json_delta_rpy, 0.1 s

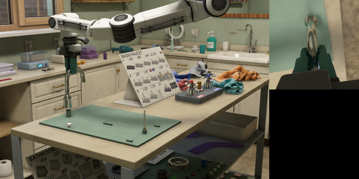R 950 20 220, 0 0 -100, 94 -35 0, 20. Base. Camera 190 1589 529, 27 -94 -23, -96 -28 0

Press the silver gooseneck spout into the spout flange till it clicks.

{"arm": {"position": {"x": -8.4, "y": -8.3, "z": 4.9}, "rotation": {"roll": 0.1, "pitch": -0.4, "yaw": -1.1}, "grip": 0.08}}
